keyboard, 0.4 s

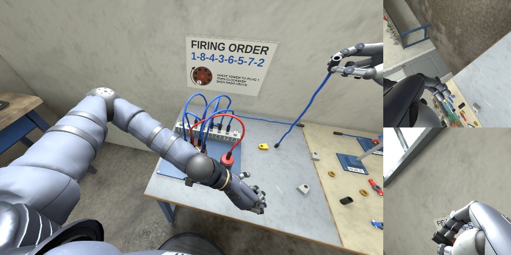R 338 152 336, -92 24 30, 18 -42 89, 11, tips 14 34 124, 24 60 126, 6 60 125, -10 43 56, -22 42 51. L 197 478 172, 77 45 45, -34 -30 89, 65, tips 15 -6 124, 23 -86 125, 6 -86 125, -10 -41 66, -21 -39 59. Base. Camera 638, 0 74 67, 100 0 0

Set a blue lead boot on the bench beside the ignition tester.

R> d2 r23 s45 i3 q7 j3 x11 L> a5 r2 s5 j1 x1
